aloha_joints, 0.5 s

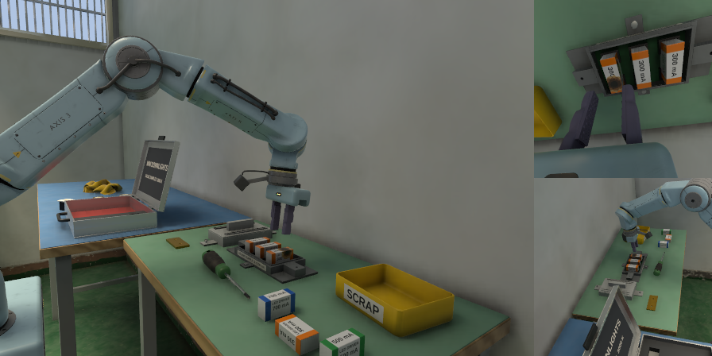R joints 10 41 -8 77 -20 82 -40, 615 -147 90, -13 0 -99, 0 100 0, 32. Torso joints 430. Base. Camera 192 -733 278, 56 82 -12, 83 -56 1
[0.167, 0.721, -0.137, 1.350, -0.354, 1.425, -0.701, 0.44, 0.430, 0.000, 0.000, 0.000]

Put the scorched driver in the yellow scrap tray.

[0.182, 0.694, -0.118, 1.490, -0.240, 1.147, -0.622, 0.44, 0.430, 0.000, 0.000, 0.000]
